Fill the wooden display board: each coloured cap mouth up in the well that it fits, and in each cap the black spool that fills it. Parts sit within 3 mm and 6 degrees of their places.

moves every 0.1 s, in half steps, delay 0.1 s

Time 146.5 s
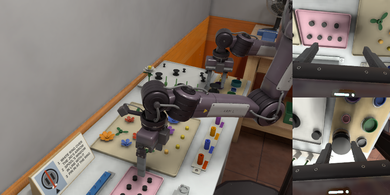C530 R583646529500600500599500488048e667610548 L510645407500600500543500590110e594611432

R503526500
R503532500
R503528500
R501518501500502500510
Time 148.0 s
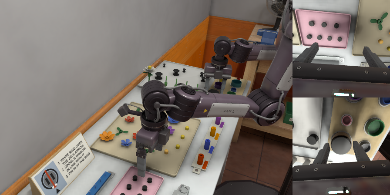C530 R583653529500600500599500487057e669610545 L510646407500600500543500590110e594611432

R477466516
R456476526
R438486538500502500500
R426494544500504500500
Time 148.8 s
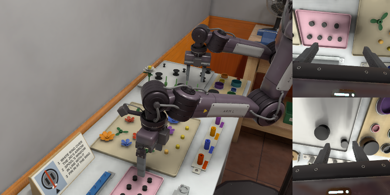C530 R560647543501600500599499484054e646611543 L510646407500600500543500590110e594611432

R456520526
R475522517500502500500
R490518509
R498510504
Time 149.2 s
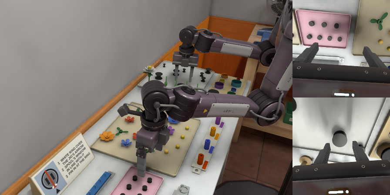C530 R550651549501600500599499483054e637609541 L510646407500600500543500590110e594611433

R501502501
hold
hold
R501512501
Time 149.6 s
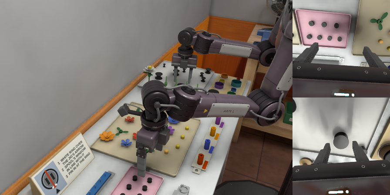C530 R549652549500600500598500483054e637609540 L510646407500600500543500590110e594611433

R501524501
R503524500
R503518500501500501486
R503512500
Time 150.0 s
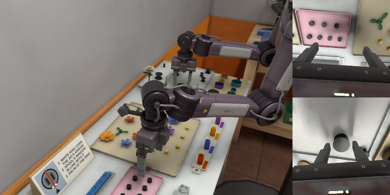C530 R549657549500600500598500483054e637609539 L510646407500600500543500590110e594611433

hold
R501500501
R501500501499500501496
hold
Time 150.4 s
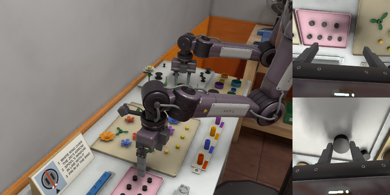C530 R549658549500600501598500483042e637609539 L510645407500600500543500590110e594611433

hold
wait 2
R501484501500500500500
R504468502
R520460504
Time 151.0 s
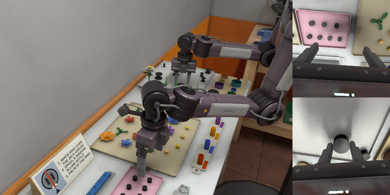C530 R549656549500600500598500483041e637609540 L510646407500600500543500590110e594611433

R539458507
R567464514
R590474518500502500500
R602482520
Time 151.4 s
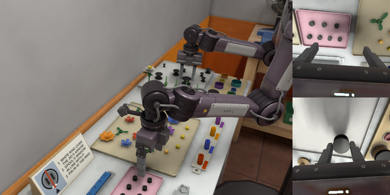C530 R559648551499600500598501482041e649611543 L510646407500600500543500590110e594611433

R605486520499502499500
R607490522
R607492522500504497500e594490487
R607492522e594484481
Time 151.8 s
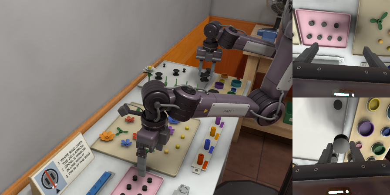C530 R579645555499600500598501481041e665611544 L510645407500600500543500590110e594611433

R607492522500502500500
R604494521500502500500
R598498521501502499500
R586506516501502499500
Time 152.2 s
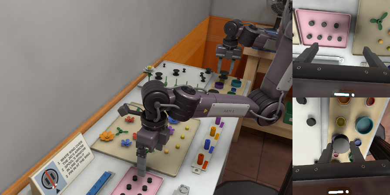C530 R602643560499600500598501479041e686605537 L510645407500600500543500590110e594611433

R569512513
R545518510
R524522505
R511514503
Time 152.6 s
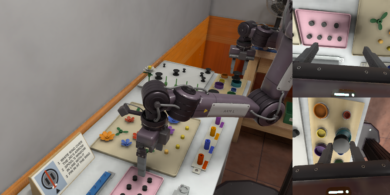C530 R617646563500600500598500478041e696600526 L510645407500600500543500590110e594611432

R504504502500502500500
hold
hold
R503506497
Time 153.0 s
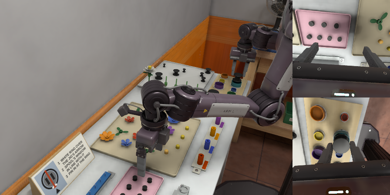C530 R618648563500600500597500478041e697599524 L510645407500600500543500590110e594611432

R503514497
R503524497
R501530499
R503526500
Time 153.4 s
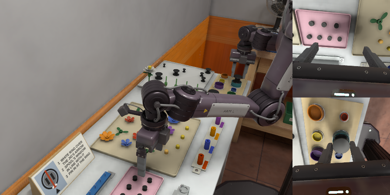C530 R618651562500600500597500478041e696599522 L510645407500600500543500590110e594611432

R501516501500500500510
R501508501500500500509
R501504501
hold
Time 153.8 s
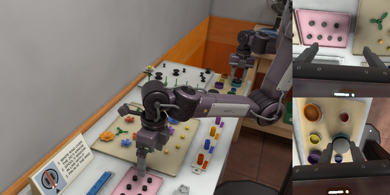C530 R618655562500600500597500478041e695600519 L510645407500600500543500590110e594611432

hold
hold
hold
hold
R501484499
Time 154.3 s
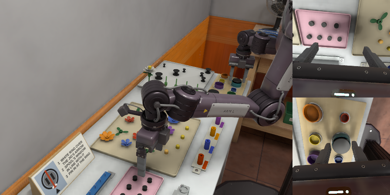C530 R618655563500600500597500478050e694600519 L510646407500600500543500590110e594611432

R500468500500500500497
R487462504
R466464507
R436474513
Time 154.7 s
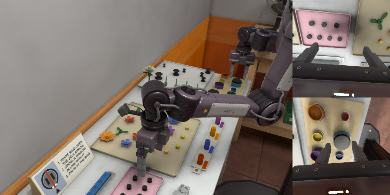C530 R616649563500600500597500478047e694601528 L510645407500600500543500590110e594611432

R413484518
R399492517500502500500
R396498517
R394500518
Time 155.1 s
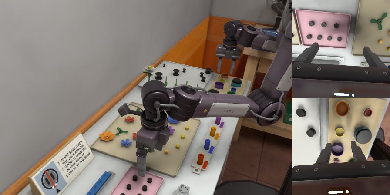C530 R599646566501600500597499477047e681608538 L510645407500600500543500590110e594611432

R394500518500502503500
R394500518
R396500517
R396500520499502501500
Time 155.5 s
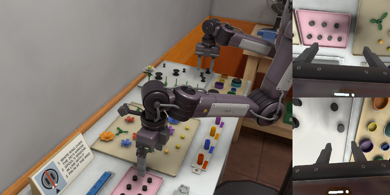C530 R575646570501600500597500476047e658611545 L510645407500600500543500590110e594611433

R396502520
R396502517501502501500
R396502517
R397502518
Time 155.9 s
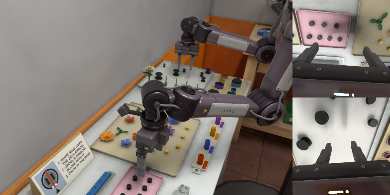C530 R552647574501600500597499474047e635608547 L510646407500600500543500590110e594611433

R403506519500502503500
R417512516
R434518511
R460522507
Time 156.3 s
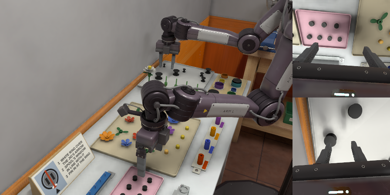C530 R528649578501600500596499473047e610595548 L510646407500600500543500590110e594611433

R481524503
R496516501
hold
hold
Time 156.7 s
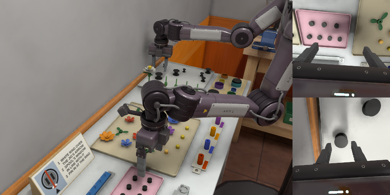C530 R523653579500600500596500473047e607593547 L510646407500600500543500590110e594611433

hold
R504512502
R504524502
R504526502
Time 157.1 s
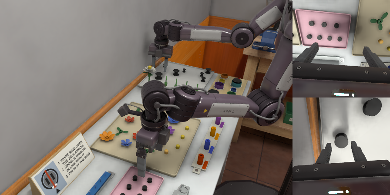C530 R524654579500600500596500473047e607593547 L510646407500600500543500590110e594611433

R503518503500500500487
R504510502
R503504500
hold
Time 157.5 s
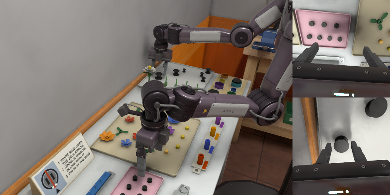C530 R524659579500600500596500473047e607592547 L510646407500600500543500590110e594611433

hold
hold
hold
R504498502500500500497
hold
hold
R503498500
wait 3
R503496500
hold
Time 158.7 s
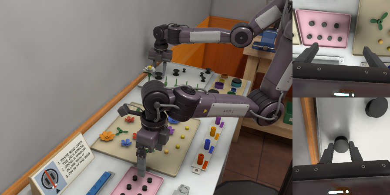C530 R524659579500600500596500473037e607592547 L510646407500600500543500590110e594611433

hold
hold
R504484502
R506468500
R519460497
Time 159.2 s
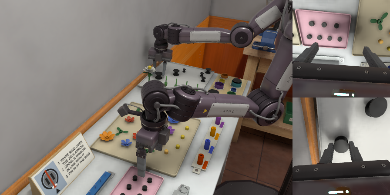C530 R524658579500600500596500473037e607592547 L510646407500600500543500590110e594611433

R536462492
R559468484
R579474476
R590482471500498500500
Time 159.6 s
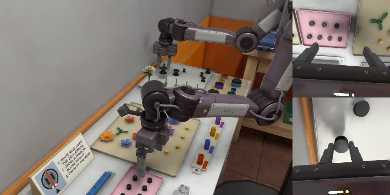C530 R531650577500600500596500473037e615599547 L510646407500600500543500590110e594611433

R596488469
R598492470499498499500
R598494470499498499500
R599494472499498499500
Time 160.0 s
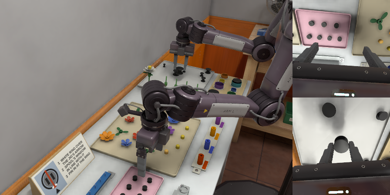C530 R551646570500600500597501475037e635608547 L510645407500600500543500590110e594611433

R599494472
R598494470500498500500
R596494472500498500500
R595496473
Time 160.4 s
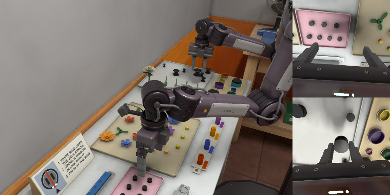C530 R572645564499600500597501476037e656611546 L510645407500600500543500590110e594611433

R587502474499498499500
R575508478
R559514481
R539518489
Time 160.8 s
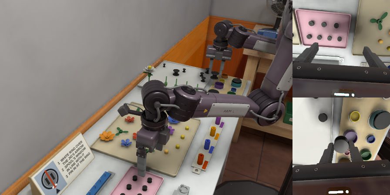C530 R592646557499600500597500478037e678608543 L510645407500600500543500590110e594611432

R521520497
R510512499
hold
hold
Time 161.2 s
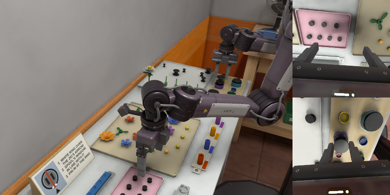C530 R596649556500600500597500478037e681607541 L510645407500600500543500590110e594611432

hold
hold
R500500500
hold
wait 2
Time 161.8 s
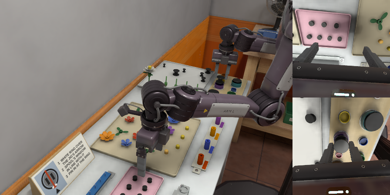C530 R595649556500600500597500478037e681607541 L510645407500600500543500590110e594611432

R501506499
R501514499
R503522500
R503528500
R503524500
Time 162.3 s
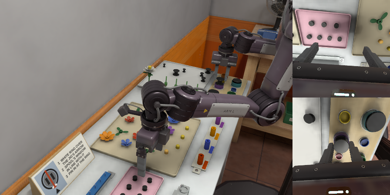C530 R595652556500600500597500478037e681607540 L510645407500600500543500590110e594611432

R501516501500500500509
R500508500
hold
hold
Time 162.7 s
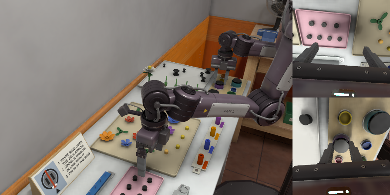C530 R595656556500600499597500478037e680608537 L510645407500600500543500590110e594611432

hold
hold
hold
hold
R503484500
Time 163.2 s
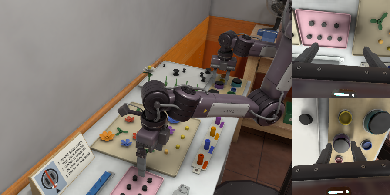C530 R595656556500600500597500478046e680608537 L510645407500600500543500590110e594611432

R501468501
R488462511501498501500
R472464523
R447474540
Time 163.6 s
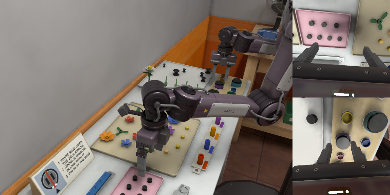C530 R593650558500600500598500478046e680608541 L510645407500600500543500590110e594611432

R428484555499498499500
R418492562
R414498563500498500500
R415502564501496501500
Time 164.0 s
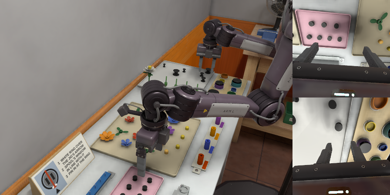C530 R577647570501600500598499479046e662611545 L510646407500600500543500590110e594611432

R417502566
R417504563501498501500 L503498500
R420508560501498501500
R431514552501496501500
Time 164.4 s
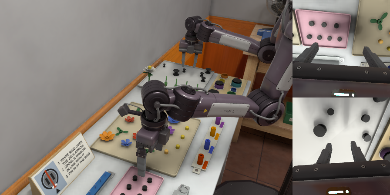C530 R558648584501600500598499482046e640609548 L510645407500600500543500590110e594611433

R446518542
R468522527
R485522514
R498514507
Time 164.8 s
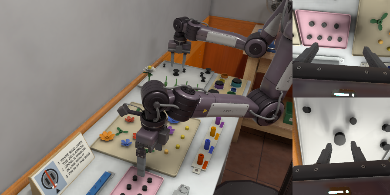C530 R547653591501600500599499483046e627604550 L510646407500600500543500590110e594611433

hold
R503500500
hold
R500500500
R500510500
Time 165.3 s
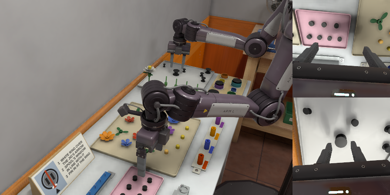C530 R547654592500600500599500483046e626604550 L510646407500600500543500590110e594611433

R501522501
R503524500
R503518500499500501485
R503510500
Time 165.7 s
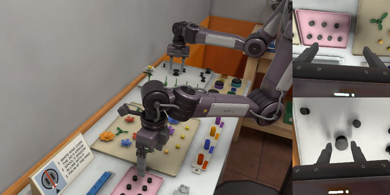C530 R547658592500600500599500483046e625604549 L510646407500600500543500590110e594611433

R501504501
hold
hold
hold
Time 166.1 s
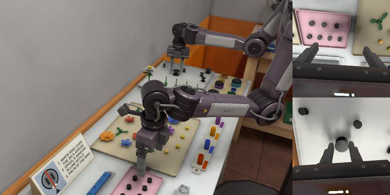C530 R547659592500600500599500483033e625604549 L510645407500600500543500590110e594611433

R503498500500500500496
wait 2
R503484500
R506468497
R515460489
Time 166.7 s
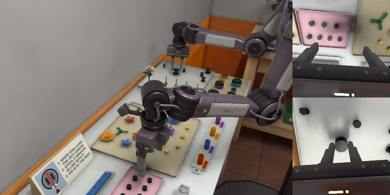C530 R547657592500600500599500483033e625604549 L510646407500600500543500590110e594611433

R528462474
R547468454
R563476439
R574484430
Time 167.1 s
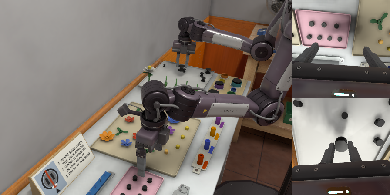C530 R554650585499600500599501483033e633607549 L510646407500600500543500590110e594611433

R577488427
R578492425
R578494425
R578496425
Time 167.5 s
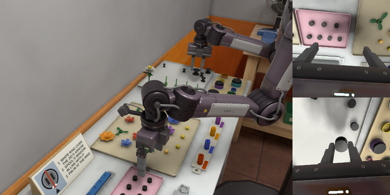C530 R571647568499600500599501483033e652611546 L510645407500600500543500590110e594611433

R578496425
R577494427
R577494427
R575496428
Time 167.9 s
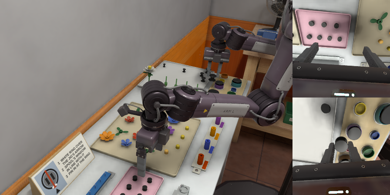C530 R587646552499600500599501483033e671609546 L510645407500600500543500590110e594611432

R571500432
R561508442
R549514453
R531518469
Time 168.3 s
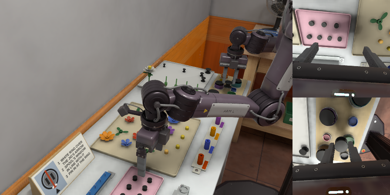C530 R601647538500600500599500483033e686603550 L510645407500600500543500590110e594611432

R518520484500500500500
R510514493
hold
hold
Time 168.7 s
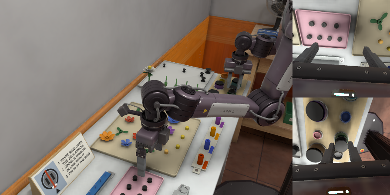C530 R605650535500600500599500483033e691601550 L510646407500600500543500590110e594611432

hold
R500506500
R500514500
R501520501
R503522500
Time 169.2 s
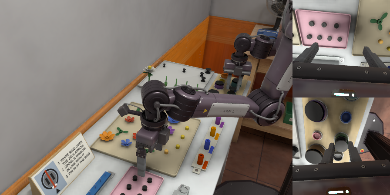C530 R604652535500600500599500483033e691601549 L510645407500600500543500590110e594611432

R503518500
R503514500500500500510
R501506499500500500509
R500502500
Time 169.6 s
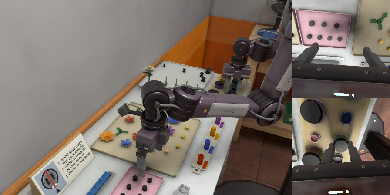C530 R605656535500600500599500483033e691602546 L510645407500600500543500590110e594611432

R501500501
hold
hold
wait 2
R503484500
